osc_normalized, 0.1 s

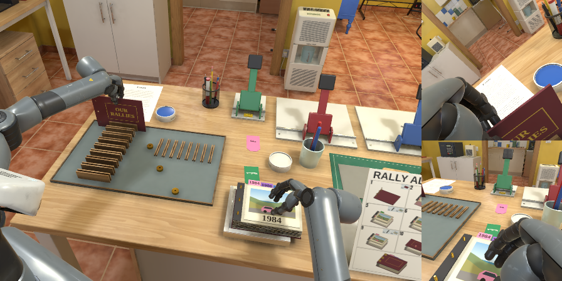R 613 -215 135, -21 53 -82, 93 36 -1, 36, tips 17 21 124, 26 73 125, 6 73 125, -13 40 67. L 750 505 158, 5 3 -100, -93 -36 -6, 13, tips 16 -32 123, 25 -62 125, 6 -62 125, -13 -40 66. Base. Camera 12 -329 870, 66 37 -65, 50 -86 3

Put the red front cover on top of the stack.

[0.000, 0.000, 0.000, 0.000, 0.000, 0.000, 0.26, 0.000, 0.000, 0.000, 0.000, 0.000, 0.000, 0.000, 0.000, 0.000, 0.000, 0.000, 0.000, 0.000, 0.000, 0.000, 0.000, 0.000, 0.000, 0.76, 0.003, -0.006, 0.000, -0.001, 0.009, 0.000, 0.000, 0.009, 0.000, 0.000, 0.000, 0.000, 0.000, 0.000, 0.000]
